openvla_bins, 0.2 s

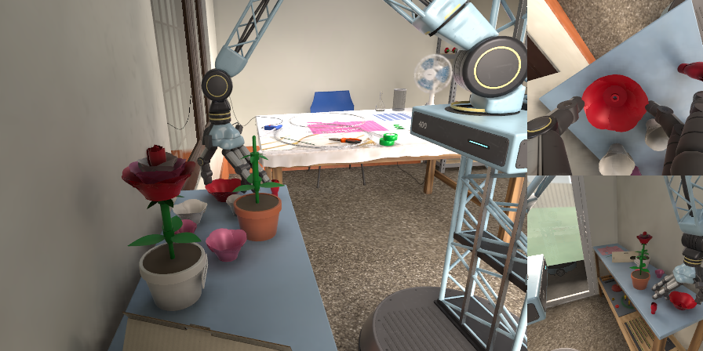R -112 19 1020, 4 94 34, 85 15 -50, 105, tips 0 -66 176, 30 125 157, 0 63 178, -30 125 157. Camera 1213, -4 -94 -34

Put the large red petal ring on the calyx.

128 128 128 128 128 128 168 128 129 128 128 125 130 128 125 128 128 124 131
